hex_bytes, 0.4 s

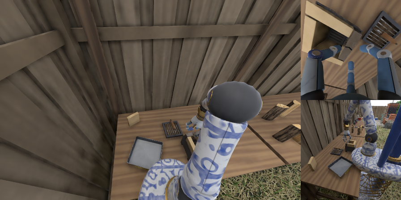R 307 632 377, 0 100 1, -17 0 99, 53, tips 0 -35 146, 30 17 146, -29 17 146. Base. Camera 813, 0 67 74, 100 0 0

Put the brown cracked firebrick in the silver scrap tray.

8068049FE80D8077EBB5280083181280480181A7F780081A800800800
